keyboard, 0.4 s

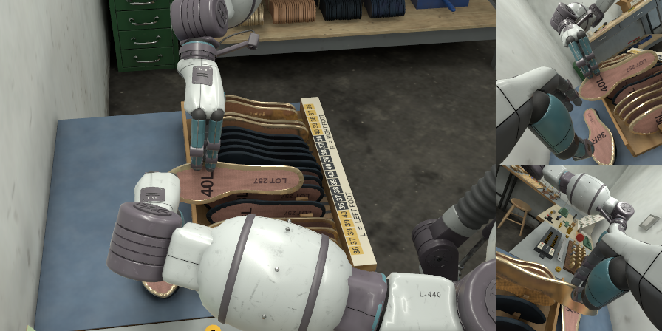R -68 808 946, -5 95 -31, 4 -31 -95, 3, tips 21 44 153, 30 67 155, 6 69 154. L -125 822 792, -3 94 34, 12 34 -93, 71, tips 21 -12 153, 30 -103 154, 6 -103 154. Base. Camera 993, 0 66 75, 100 -1 0

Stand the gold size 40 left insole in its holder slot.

R> d55 r2 s15 i13 q3 j5 x3 index 0 -1 0
